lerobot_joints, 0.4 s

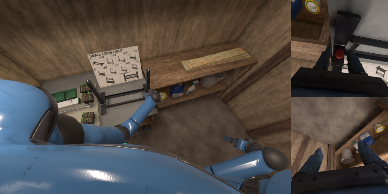R joints 54 -8 131 18 -103 -37, 333 -452 180, 42 -7 -91, 17 98 0, 94. L joints -22 10 80 -33 -67 58, 595 132 51, 55 32 -77, -50 87 0, 45. Torso joints 742. Base. Camera 96 19 852, 49 14 -86, 27 -96 0
{"right_j1.pos": 54.0, "right_j2.pos": -8.4, "right_j3.pos": 131.0, "right_j4.pos": 17.6, "right_j5.pos": -103.3, "right_j6.pos": -37.0, "right_grip.pos": 100, "left_j1.pos": -21.7, "left_j2.pos": 10.4, "left_j3.pos": 80.3, "left_j4.pos": -33.2, "left_j5.pos": -67.2, "left_j6.pos": 58.4, "left_grip.pos": 48, "t1.pos": 742.1, "forward.pos": 0.0, "left.pos": 0.0, "turn_left.pos": 0.0}

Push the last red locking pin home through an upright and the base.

{"right_j1.pos": 54.1, "right_j2.pos": -8.4, "right_j3.pos": 131.0, "right_j4.pos": 17.7, "right_j5.pos": -103.4, "right_j6.pos": -37.0, "right_grip.pos": 100, "left_j1.pos": -22.7, "left_j2.pos": 9.4, "left_j3.pos": 83.6, "left_j4.pos": -33.0, "left_j5.pos": -69.6, "left_j6.pos": 57.9, "left_grip.pos": 48, "t1.pos": 742.2, "forward.pos": -0.2, "left.pos": 0.1, "turn_left.pos": 0.0}
